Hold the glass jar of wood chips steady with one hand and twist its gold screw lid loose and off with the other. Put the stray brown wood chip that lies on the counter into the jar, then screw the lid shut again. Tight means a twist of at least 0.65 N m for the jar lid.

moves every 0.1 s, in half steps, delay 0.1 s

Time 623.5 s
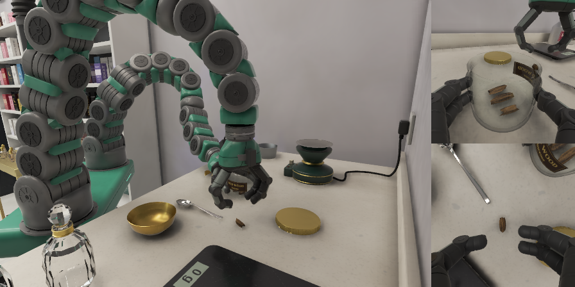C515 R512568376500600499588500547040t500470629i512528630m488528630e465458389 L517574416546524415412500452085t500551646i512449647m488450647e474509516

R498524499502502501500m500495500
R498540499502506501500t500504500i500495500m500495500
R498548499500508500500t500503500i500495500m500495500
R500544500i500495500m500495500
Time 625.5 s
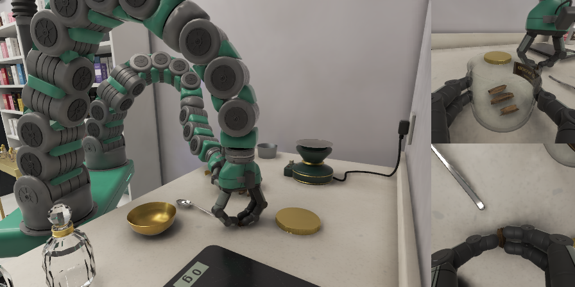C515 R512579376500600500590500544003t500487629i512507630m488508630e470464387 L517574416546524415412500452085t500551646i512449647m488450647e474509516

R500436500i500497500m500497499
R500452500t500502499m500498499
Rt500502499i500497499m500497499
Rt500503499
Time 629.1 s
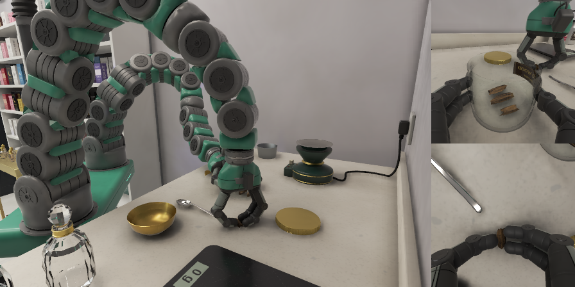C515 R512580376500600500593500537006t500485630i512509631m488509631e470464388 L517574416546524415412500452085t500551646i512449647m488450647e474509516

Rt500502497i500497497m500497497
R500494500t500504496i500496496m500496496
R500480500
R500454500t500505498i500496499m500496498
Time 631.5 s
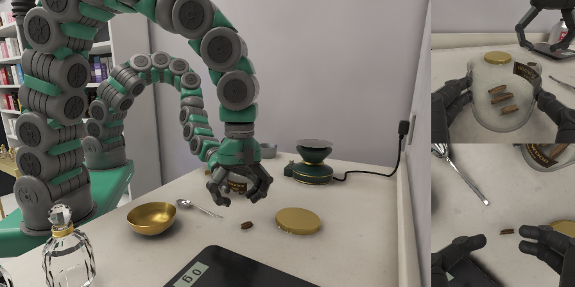C515 R512567376500600500593500537042t500469631i512529631m488528631e464457389 L517574416546524415412500452085t500551646i512449647m488450647e474509516

Rt500500499
hold
hold
hold
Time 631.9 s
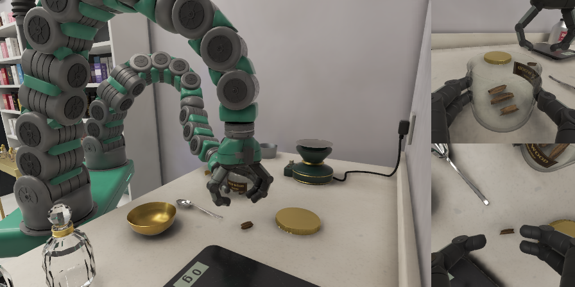C515 R512567376500600500593500537042t500469630i512529631m488529631e464457389 L517574416546524415412500452085t500551646i512449647m488450647e474509516

R501502498500478500500t500505500i500496500m500496500
R504504497500450500500t500506500i500495500m500495500
R505508496500422500500i500495500m500495500
R506510492500402500500t500503500i500495500m500495500
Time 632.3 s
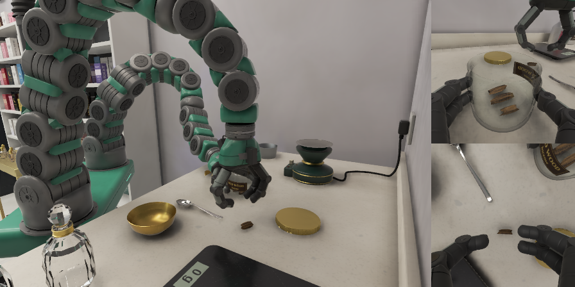C515 R512567376500600500581500558035t500474630i512526631m488526631e464457387 L517574416546524415412500452085t500551646i512449647m488450647e474509516

R508512493500388500500t500502500i500497500m500497500
R508512493500382500500t500500499i500499500m500499500
R509510491500382500500t500500499i500498499m500498499
R509510491500388500500t500501500i500499500m500499500
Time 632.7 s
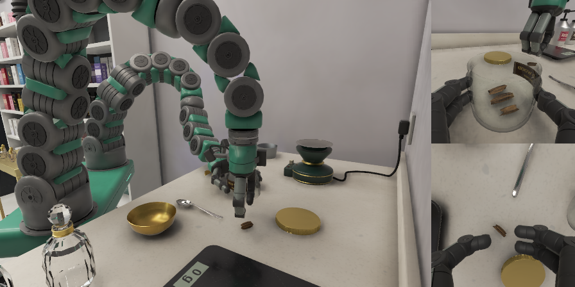C515 R513570374500600500513500599029t500476629i512522631m488522631e464460378 L517574416546524415412500452085t500551646i512449647m488450647e474509516

R506508492498408499500t500501500
R505506496498432499500
R502502496500462500500
hold
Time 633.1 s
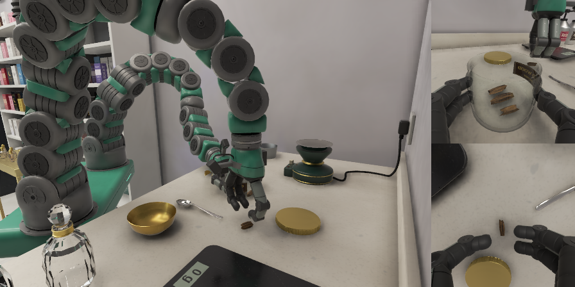C515 R515571373500600500454500589028t500476629i512522630m488522631e464464372 L517574416546524415412500452085t500551646i512449647m488450647e474509516

R500500500500498500500
hold
R500502500
R500508500
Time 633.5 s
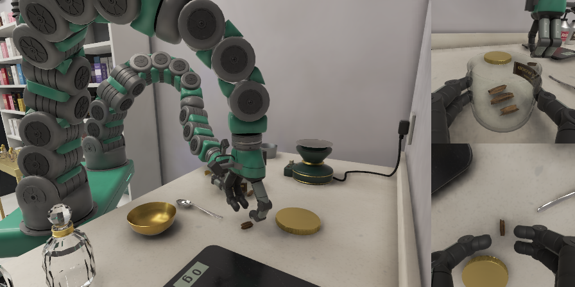C515 R515571373500600500452500587028t500476629i512522630m488522631e464465371 L517574416546524415412500452085t500551646i512449647m488450647e474509516

R499516502500502500500
R499526502
R502534501500504500500
R502530501
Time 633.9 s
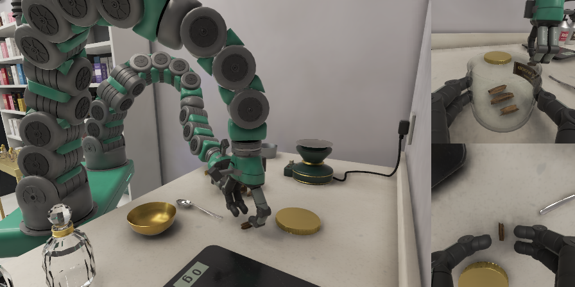C515 R515576373500600500452500588028t500476629i512522630m488522631e465466371 L517574416546524415412500452085t500551646i512449647m488450647e474509516

R500522500
R498512499
hold
hold
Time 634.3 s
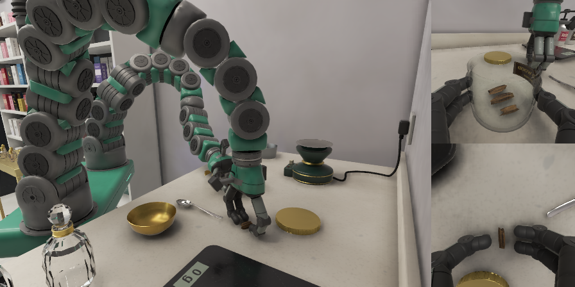C515 R515580373500600500454500589028t500476629i512522630m488522631e467469371 L517574416546524415412500452085t500551646i512449647m488450647e474509516

hold
hold
hold
R500502500
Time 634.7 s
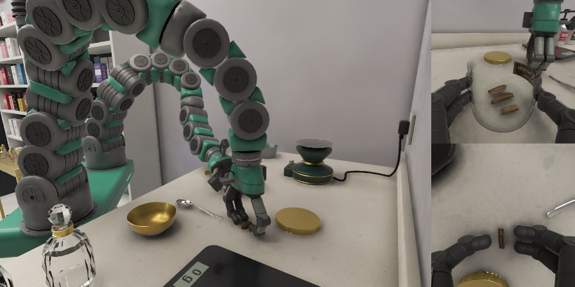C515 R515580373500600500454500589028t500476629i512522630m488522631e467469371 L517574416546524415412500452085t500551646i512449647m488450647e474509516

hold
R500502500
hold
hold
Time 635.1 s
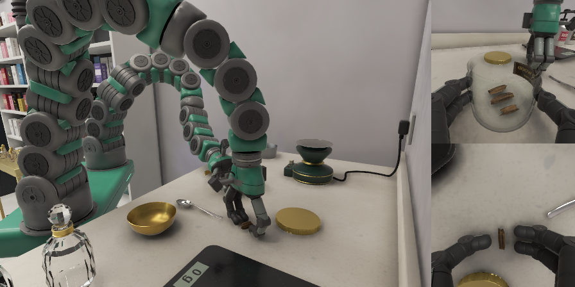C515 R515580373500600500454500589028t500476629i512522630m488522631e467469371 L517574416546524415412500452085t500551646i512449647m488450647e474509516

Rt500502500i500497500m500497500
Rt500505500i500495500m500495500
R500502500i500495500m500495500
Rt500504500i500495500m500495500
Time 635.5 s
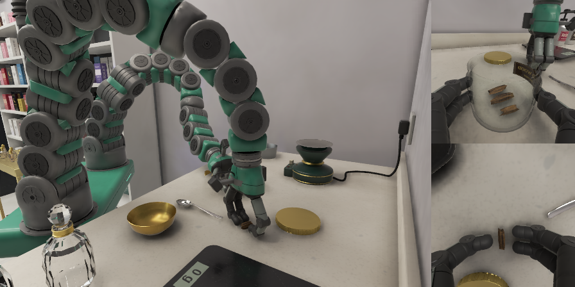C515 R515580373500600500454500589022t500479629i512519630m488518630e467469371 L517574416546524415412500452085t500551646i512449647m488450647e474509516

Rt500503500i500495500m500495500
Rt500503500i500495500m500495500
Rt500503500i500495500m500495500
Rt500504500i500495500m500495500
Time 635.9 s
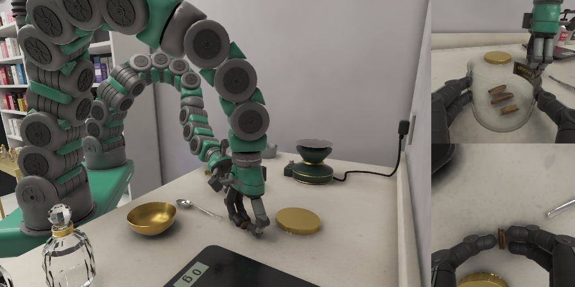C515 R515580373500600500454500589013t500483629i512513630m488513630e467469371 L517574416546524415412500452085t500551646i512449647m488450647e474509516

Rt500504500i500495500m500495500
Rt500504500i500495500m500495500
Rt500504500i500495500m500495500
Rt500500499i500500499m500501500
